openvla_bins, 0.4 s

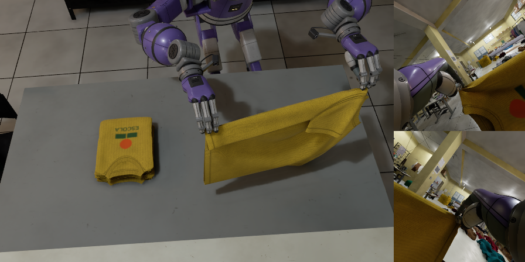R 39 -11 1040, 23 96 18, 15 15 -98, 0, tips 15 46 121, 21 59 126, 4 56 125, -12 50 122. L 442 -124 1089, 23 96 18, -14 -15 98, 0, tips 14 -51 120, 21 -54 125, 3 -53 124, -12 -49 122. Base. Camera 1237, -6 -57 -82

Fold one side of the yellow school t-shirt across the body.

122 123 163 149 122 130 0 128 128 128 128 128 128 128 128 128 128 128 128 123 125 163 149 123 130 2 128 128 128 128 128 128 128 128 128 128 128 128 128 128 128
